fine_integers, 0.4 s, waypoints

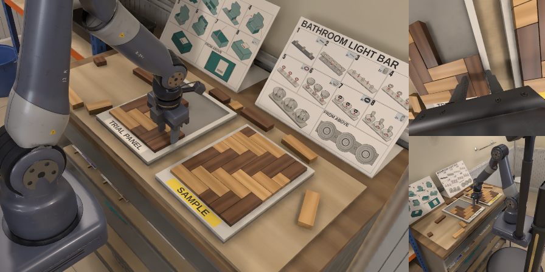R 423 18 58, 13 12 -98, -1 -99 -12, 43. Base. Camera -104 -591 741, 56 51 -65, 72 -69 8
42323,1795,5812,-30123,257,-2016,4275,0,0,0

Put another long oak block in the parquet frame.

43211,-1549,7911,-30232,365,-2087,4275,-12,20,0
